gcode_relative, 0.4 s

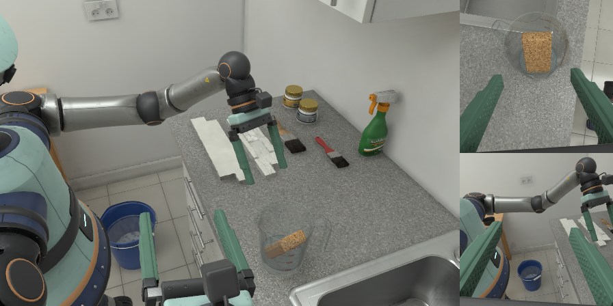R 298 -282 409, 8 99 -9, 97 -10 -21, 80. L 528 -48 226, 13 -53 -84, -97 -25 1, 80. Camera 248 -577 751, 27 73 -62, 94 -35 0

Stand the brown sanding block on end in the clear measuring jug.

T1 G91 G1 X0.0 Y0.1 Z0.0
T2 G91 G1 X-3.2 Y16.0 Z6.4
